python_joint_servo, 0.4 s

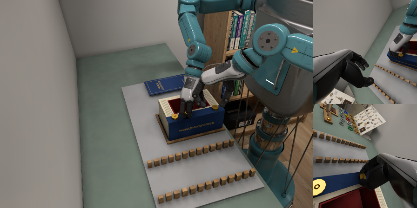R joints 96 15 -108 98 57 -47 56, 476 54 128, 0 1 -100, 72 69 1, 15, tips 11 32 123, 23 60 125, 6 65 124. L joints 113 62 -92 115 85 -66 31, 483 228 311, 0 0 -100, -90 43 0, 35, tips 16 -22 124, 24 -72 126, 7 -72 125. Torso joints 359. Base. Camera 756 698 748, -18 -75 -64, -96 28 -5
right.servo_j([1.676, 0.256, -1.877, 1.702, 0.997, -0.812, 0.977])
right.gripper.move(0.015)
right.move_thumb(0.011, 0.032, 0.123)
right.move_index(0.023, 0.060, 0.125)
right.move_middle(0.006, 0.065, 0.124)
left.servo_j([1.965, 1.081, -1.609, 2.009, 1.481, -1.151, 0.546])
left.gripper.move(0.035)
left.move_thumb(0.016, -0.022, 0.124)
left.move_index(0.024, -0.072, 0.126)
left.move_middle(0.007, -0.072, 0.125)
torso.move(0.359)
base.move(0.000, 0.000, 0.000)

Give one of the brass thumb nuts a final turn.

right.servo_j([1.649, 0.221, -1.845, 1.724, 0.880, -1.007, 1.265])
right.gripper.move(0.000)
right.move_thumb(0.025, 0.065, 0.108)
right.move_index(0.020, 0.043, 0.118)
right.move_middle(0.006, 0.051, 0.118)
left.servo_j([1.965, 1.077, -1.610, 2.006, 1.480, -1.151, 0.547])
left.move_thumb(0.015, -0.021, 0.124)
